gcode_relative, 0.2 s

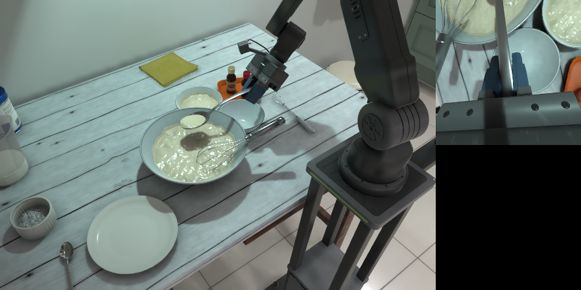R 367 29 888, 3 68 -73, 99 -12 -7, 14. Camera -240 541 1506, 58 -39 -71, -57 -82 -1

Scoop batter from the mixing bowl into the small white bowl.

G91 G1 X0.2 Y-0.8 Z3.0 A0.2 B-0.3 C0.0 S0.0
